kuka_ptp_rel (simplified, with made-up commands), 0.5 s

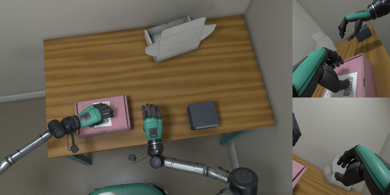R joints 71 69 -104 133 131 71 -66, 503 -179 951, 86 6 -51, 51 3 86, 19, tips 15 29 124, 22 64 126, 4 64 125, -13 65 121, -27 66 109. L joints 77 51 -86 108 105 -20 -35, 494 -4 913, 17 -44 -88, -32 82 -47, 45, tips 15 -17 124, 21 -76 125, 4 -77 125, -12 -78 122, -28 -79 109. Torso joints 238. Base. Camera 179 -152 2111, 31 -3 -95, -10 -99 0

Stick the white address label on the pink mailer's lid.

R: GRIP(58.6)
R: SET_thumb({thumb_x 0.0, thumb_y -21.2, thumb_z -0.4})
R: SET_index({index_x -0.8, index_y 21.6, index_z 0.1})
R: SET_middle({middle_x -0.1, middle_y 22.3, middle_z -0.2})
R: SET_ring({ring_x 0.0, ring_y 19.5, ring_z 0.1})
R: SET_little({little_x 1.0, little_y 19.1, little_z 0.1})
L: PTP_REL {A1 -0.88, A2 11.80, A3 8.85, A4 6.11, A5 10.13, A6 -8.64, A7 -6.68}
L: GRIP(62.2)
L: SET_thumb({thumb_x 0.2, thumb_y 8.8, thumb_z 0.0})
L: SET_index({index_x 0.0, index_y -8.3, index_z -0.3})
L: SET_middle({middle_x 0.0, middle_y -9.3, middle_z 0.3})
L: SET_ring({ring_x 0.0, ring_y -8.9, ring_z 0.0})
L: SET_little({little_x 0.1, little_y -9.2, little_z 0.0})
